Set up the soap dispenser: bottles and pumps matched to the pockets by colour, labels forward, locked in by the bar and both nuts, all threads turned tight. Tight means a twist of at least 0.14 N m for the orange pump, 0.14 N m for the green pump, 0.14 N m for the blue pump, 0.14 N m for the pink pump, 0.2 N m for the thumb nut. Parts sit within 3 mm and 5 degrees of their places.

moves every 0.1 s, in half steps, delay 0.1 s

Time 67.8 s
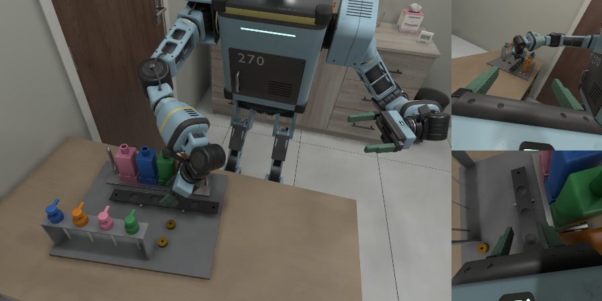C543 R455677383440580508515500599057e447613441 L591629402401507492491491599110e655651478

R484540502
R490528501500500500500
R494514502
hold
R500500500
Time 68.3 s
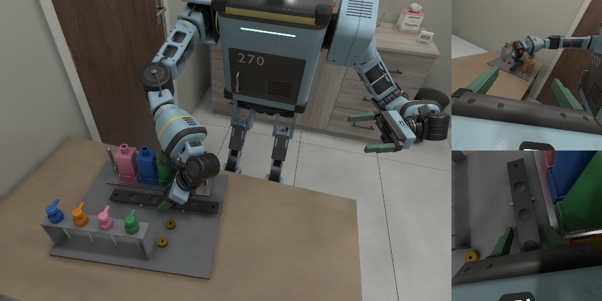C543 R451685384440580509515500599057e448617442 L591629402401507492491491599110e655651478

R502500499500500500471
hold
R500500500
hold
R500498500
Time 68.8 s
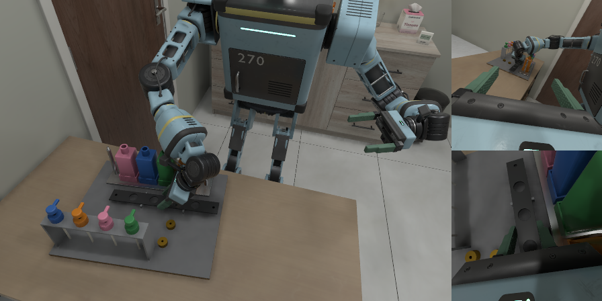C543 R452685384440580509515500599041e448617442 L591629402401507492491491599110e655651478

R500490500
R498476501
R497454503
R496434509
R491418515
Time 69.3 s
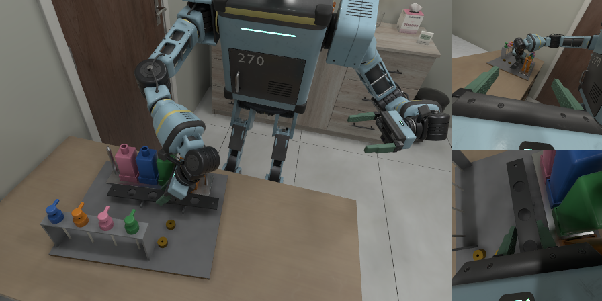C543 R451677384440580508514501599041e445614442 L591629402401507492491491599110e655651478

R489412520e462434504
R486410524e464412503
R487414528502502501500e467406509
R486432543e465416515
R485456560e459428525
